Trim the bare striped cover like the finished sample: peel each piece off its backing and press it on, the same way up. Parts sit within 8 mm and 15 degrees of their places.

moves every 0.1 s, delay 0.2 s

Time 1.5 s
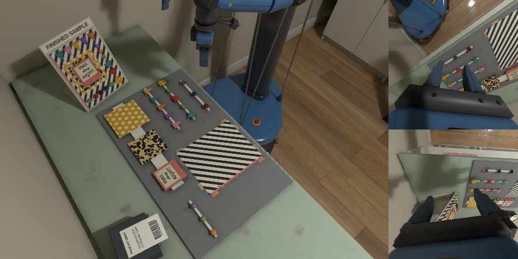C557 R460654493484597480577500436094e523633552 L505672439501600499482500402047e578628470

R483490522496500504500 L460500528500523500500
R484491520496500504500 L463500525500521501500
R488493516497500503500 L471500519500517501500
R492496511 L481500513500511501500
R496497505500500501500 L490500507500506501500
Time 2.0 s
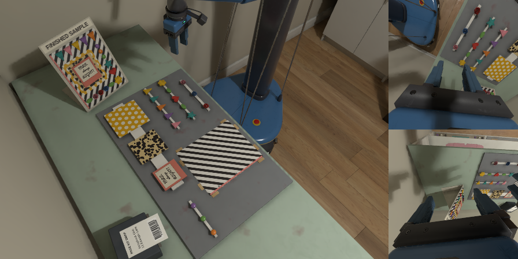C557 R451649505477593472577500436094e527633554 L483673454501600500442500419047e562621472

hold
L500499500
hold
hold
B502502498
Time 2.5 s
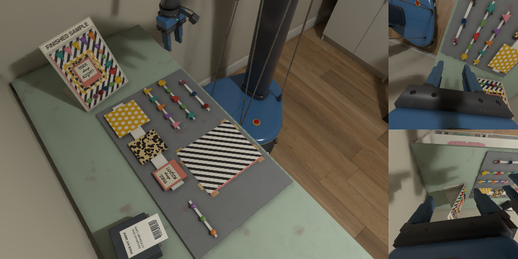C557 R450648507476593472577500436094e527633553 L479673457500600500436500424047e557619473

B507506494
B513511489
R500500497500500500500 B519516483
B525520478
B530524475
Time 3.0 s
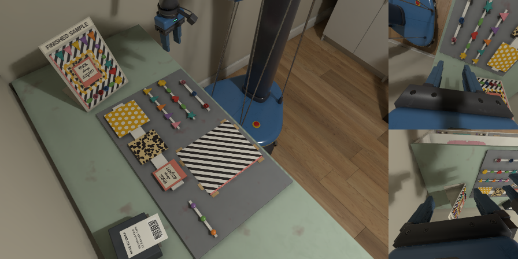C557 R449648506475593472575500434094e527633550 L477673455500600499434499425047e556619469

B533527472
B535528470
B536528469
R500500501 B534528470
B532527472
